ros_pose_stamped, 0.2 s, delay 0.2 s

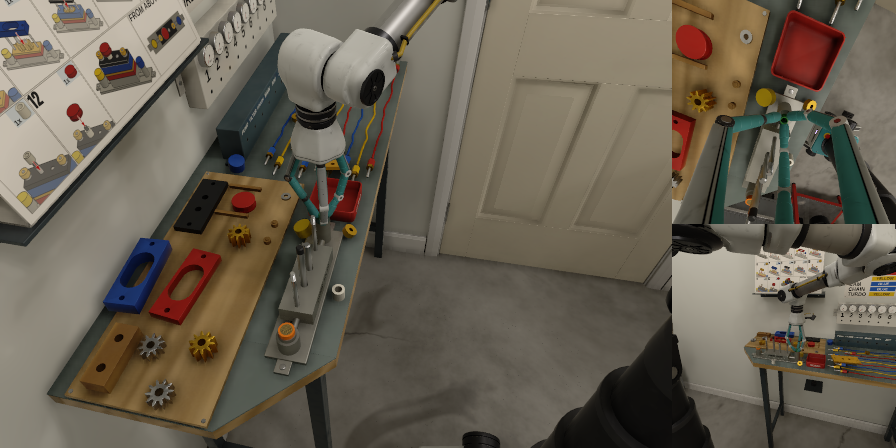R 482 -276 64, 1 -1 -100, -98 18 -1, 9, tips 0 -12 199, 10 6 199, -8 5 200. Base. Camera 314 303 663, 17 -67 -72, -98 -21 -3
pose: {position: {x: 0.4821, y: -0.2764, z: 0.0641}, orientation: {x: -0.640, y: 0.768, z: -0.006, w: 0.003}}
gripper: {position: 0.0094}
thumb: {thumb_x: 0.0000, thumb_y: -0.0117, thumb_z: 0.1989}
index: {index_x: 0.0104, index_y: 0.0055, index_z: 0.1994}
middle: {middle_x: -0.0083, middle_y: 0.0052, middle_z: 0.1996}
base: {forward: 0.0000, left: 0.0000, turn_left: 0.000}

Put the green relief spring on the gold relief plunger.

pose: {position: {x: 0.4861, y: -0.2758, z: 0.0833}, orientation: {x: -0.650, y: 0.759, z: -0.001, w: 0.007}}
gripper: {position: 0.0159}
thumb: {thumb_x: 0.0000, thumb_y: -0.0156, thumb_z: 0.1988}
index: {index_x: 0.0135, index_y: 0.0071, index_z: 0.1997}
middle: {middle_x: -0.0117, middle_y: 0.0069, middle_z: 0.1999}
base: {forward: 0.0000, left: 0.0001, turn_left: 0.000}
